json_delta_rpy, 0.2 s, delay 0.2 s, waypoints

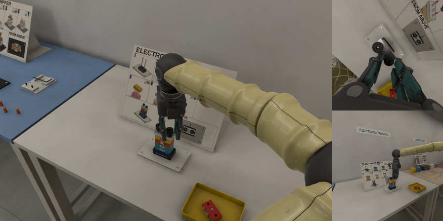R 728 -30 141, 0 0 -100, 64 -77 0, 31. Base. Camera 200 -351 744, 65 41 -64, 54 -84 1

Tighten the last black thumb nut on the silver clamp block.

{"arm": {"position": {"x": 6.3, "y": -4.4, "z": 0.2}, "rotation": {"roll": 0.0, "pitch": 0.0, "yaw": 32.1}}, "base": {"forward": 0.5, "left": 0.0, "turn_left": 0.0}}
